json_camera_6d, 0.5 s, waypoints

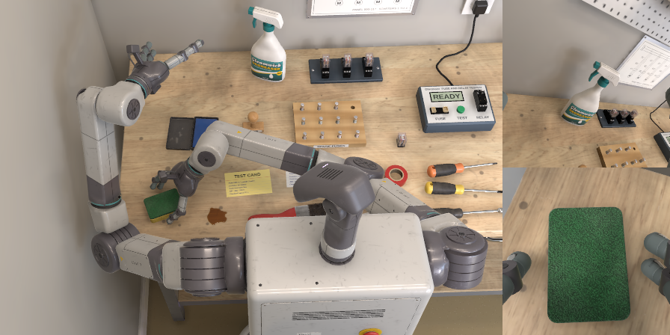R -233 92 1701, -57 57 60, -38 -82 42, 91, tips 0 -54 146, 12 54 147, -12 54 147. L -187 -286 1518, 41 -66 63, 84 1 -54, 126, tips 0 75 145, 12 -74 147, -12 -74 147. Camera 1553, -1 -50 -87
{"right": {"position": [-0.233, 0.092, 1.701], "rotation": [-0.732, -0.015, -0.682, -0.378, -0.823, 0.424], "gripper": 0.091, "thumb": [0.000, -0.054, 0.146], "index": [0.012, 0.054, 0.147], "middle": [-0.012, 0.054, 0.147]}, "left": {"position": [-0.187, -0.286, 1.518], "rotation": [-0.349, -0.751, -0.561, 0.843, 0.010, -0.538], "gripper": 0.126, "thumb": [0.000, 0.075, 0.145], "index": [0.012, -0.074, 0.147], "middle": [-0.012, -0.074, 0.147]}}

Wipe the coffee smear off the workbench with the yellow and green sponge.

{"right": {"position": [-0.236, 0.098, 1.710], "rotation": [-0.731, -0.016, -0.682, -0.378, -0.823, 0.424], "gripper": 0.091, "thumb": [0.000, -0.055, 0.145], "index": [0.012, 0.054, 0.146], "middle": [-0.012, 0.054, 0.146]}, "left": {"position": [-0.187, -0.286, 1.517], "rotation": [-0.348, -0.751, -0.561, 0.843, 0.011, -0.538], "gripper": 0.126, "thumb": [0.000, 0.075, 0.145], "index": [0.012, -0.074, 0.147], "middle": [-0.012, -0.074, 0.147]}}
